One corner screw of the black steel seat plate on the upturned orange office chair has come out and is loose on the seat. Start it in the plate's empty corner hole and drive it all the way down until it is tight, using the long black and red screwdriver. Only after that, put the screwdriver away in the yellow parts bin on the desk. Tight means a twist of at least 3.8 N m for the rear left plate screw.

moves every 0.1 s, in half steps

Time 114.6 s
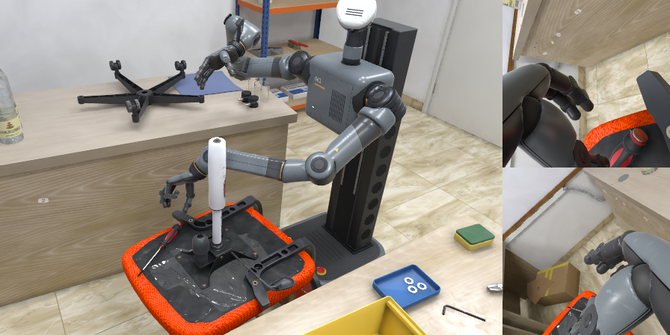C532 R472619572500541409404527512096t517487622i529606624m506607625r482607621e491649682 L441719527482587453593500463053t517488623i527418625m506418624r487460567e559675524

hold
L502500498500500500500
hold
L499514492m500501500
L496540479
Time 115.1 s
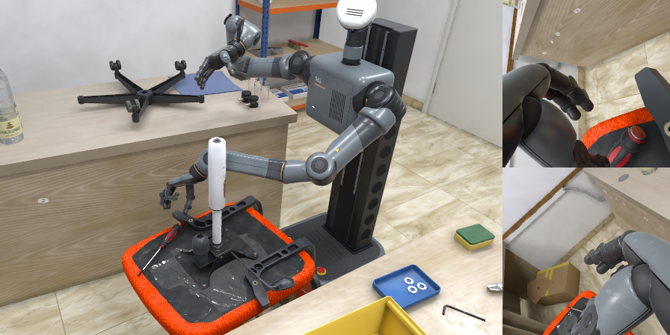C532 R473619572500541409404527512096t517487622i529606623m506607625r482607621e491649682 L441721525482587453593500463053t517488623i527418625m506418624r487460567e559675524

L495554471t500499500i500501500
L493556471
L495548475t500497500m500501500r500500499
L496538481t501493500i500503500m500504500r500500498
L496528483t500498500i500501500m500501500r500500499
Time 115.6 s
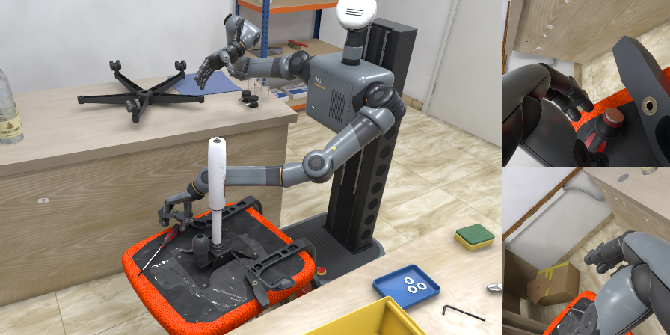C532 R472619572500541409404527512096t517487622i529606624m506607625r482607621e491649682 L440733519482587454593500463049t517485623i527419625m506420625r487460566e558675527

L495524487t500492499i500505499m500504499r500500499
L497516490500498500500t500503500i500501500m500499500r500500501
hold
L500500500m500499501
Li500499500
hold
